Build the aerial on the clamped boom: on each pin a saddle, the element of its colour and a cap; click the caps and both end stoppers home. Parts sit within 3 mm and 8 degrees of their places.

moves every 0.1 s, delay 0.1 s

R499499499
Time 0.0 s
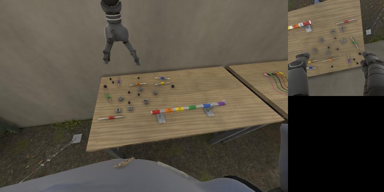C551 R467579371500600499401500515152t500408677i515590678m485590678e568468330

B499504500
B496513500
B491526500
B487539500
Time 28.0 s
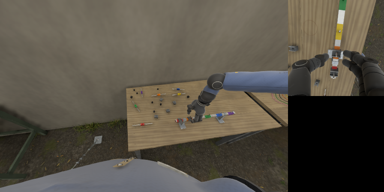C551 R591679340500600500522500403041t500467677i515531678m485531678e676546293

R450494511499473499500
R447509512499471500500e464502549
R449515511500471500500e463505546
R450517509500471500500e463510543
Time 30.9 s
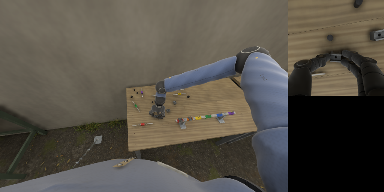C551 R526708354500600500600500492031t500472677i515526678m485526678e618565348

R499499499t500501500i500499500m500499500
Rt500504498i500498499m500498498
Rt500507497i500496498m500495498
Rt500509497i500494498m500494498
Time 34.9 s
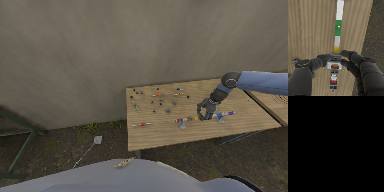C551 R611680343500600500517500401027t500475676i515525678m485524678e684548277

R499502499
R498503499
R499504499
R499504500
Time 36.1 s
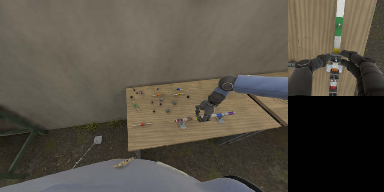C551 R611687343500600500517500401027t500475676i515525678m485524678e684551279

R499504499
R499503499
hold
hold
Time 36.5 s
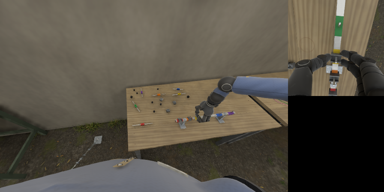C551 R611689342500600500517500401027t500475676i515525678m485524678e683552279

R498499499
hold
hold
Rt500506498m500495499
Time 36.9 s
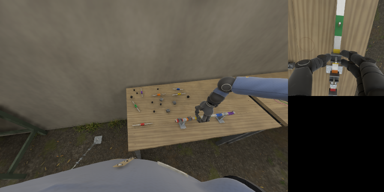C551 R611689342500600500517500401027t500475676i515525678m485524678e683553279

Rt500503499i500497499m500498499
Rt500499500i500501500m500501500
Rt500498500i500502500m500502500
Rt500497500i500503500m500503500
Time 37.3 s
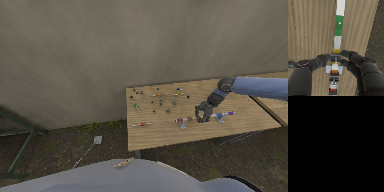C551 R611689342500600500517500401030t500473676i515525678m485525678e683553279

hold
hold
R499491499t500497500i500503500m500504500e501496497
R499480499t500497500i500503500m500503500e502491494
R490469504500505500500e498486502
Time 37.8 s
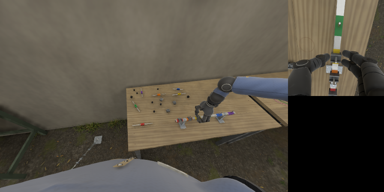C551 R611687342500600500517500401037t500469676i515529678m485529678e684550278

R477463510500512500500m500501500
R467471516500519500500
R464488517499525500500
R464501519499528500500e480502537
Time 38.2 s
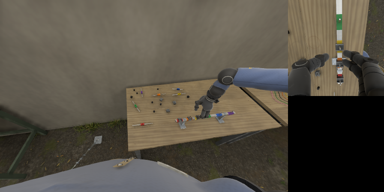C551 R604676347500600501501501400040t500468676i515531678m485531678e681546285

R464507518500529500500e479504537
R465509517500529500500
R465509517501529500500
R465510516501529500500
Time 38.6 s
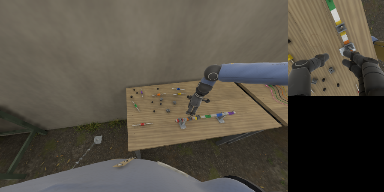C551 R589678354500600500461500408040t500468676i515531678m485531678e671547300

R464509517501529500500
R465510517500529500500e475512531
R464511517500529501500e475512529
R466512516500529501500e476514526
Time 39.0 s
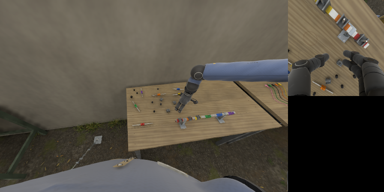C551 R573683362500600500423500437040t500468676i515531678m485531678e658552318

R467513516501529500500
R469518514501526500500
R472521512501521500500
R482522508500514500500
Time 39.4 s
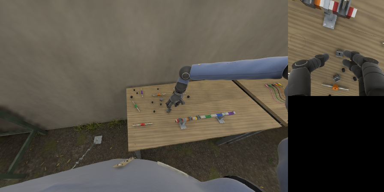C551 R561689368500600500405500468040t500468676i515531678m485531678e650558326

R491520504
R497515500
R499510498501500501500
R499505499
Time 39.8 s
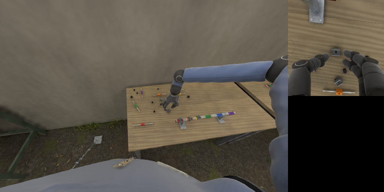C551 R556699370500600499402500480040t500468676i515531678m485531678e645566330

R499503500
hold
R499501499
hold
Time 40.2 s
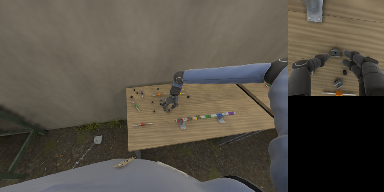C551 R556700371500600500402500480040t500468676i515531678m485531678e645567330

R499499499
hold
hold
R499502499e499499501
R499507498e497502502
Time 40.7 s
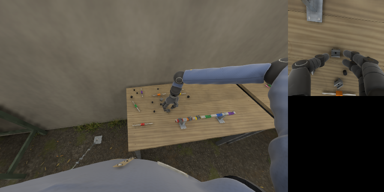C551 R556701371500600500402500480040t500468676i515531678m485531678e645567330

R500512498500500499500e498508501
R500515499t500504500i500496500m500496500
R499514499t500505500i500495500m500495500
R499510499t500505500i500495500m500495500
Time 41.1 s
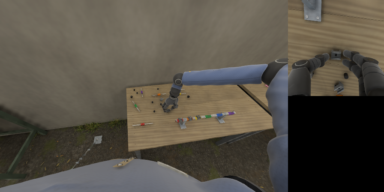C551 R557705370500600500402500480039t500469676i515530678m485530678e644569331

Rt500505500i500495500m500495500
R499500499t500505500i500495500m500495500
Rt500501500i500499500m500499500
Rt500503499i500498499m500498499
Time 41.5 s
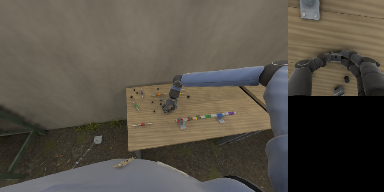C551 R557708370500600500402500480029t500474677i515525678m485525678e643571331

Rt500506497i500496498m500496498
Rt500508497i500494498m500494498
R499497499
R499487499501499500500
R502475498501498500500
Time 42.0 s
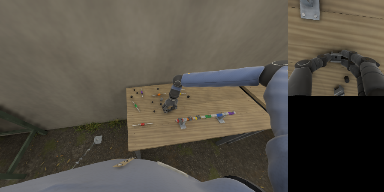C551 R557708370500600500402500480027t500475676i515525678m485525678e643571331

R513463494500490500500
R526458490499481500500e525467480
R538463486499475500500e533466471
R544472484500472500500
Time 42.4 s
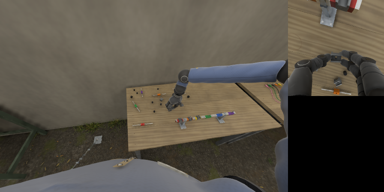C551 R565693368500600501408500462027t500475676i515525678m485525678e650562325

R547480483499471499500
R548482484499471499500
R548484483499470499500e533484458
R549484483500470500500e531487455
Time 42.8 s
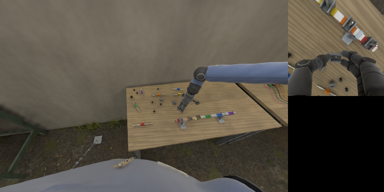C551 R585685361500600500432500427027t500475676i515525678m485525678e665552310

R549484482500470499500e530487454
R549484482500471499500
R548484483500471499500
R548486483499471499500
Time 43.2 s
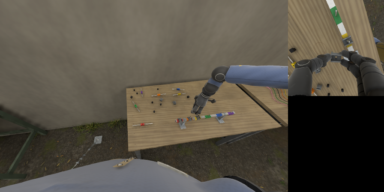C551 R606679355500600501469501405027t500475676i515525678m485525678e677547291

R548484483499471499500e520494454
R546486484500473499500e517494456
R540491486500480499500
R531498489500489499500
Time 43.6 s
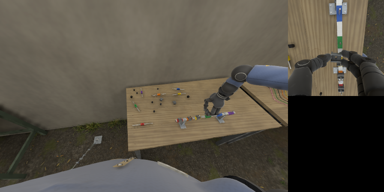C551 R626673348500600500508500400027t500475676i515525678m485525678e686544271

R518506493500495499500
R507510497
R501509499
R499506499
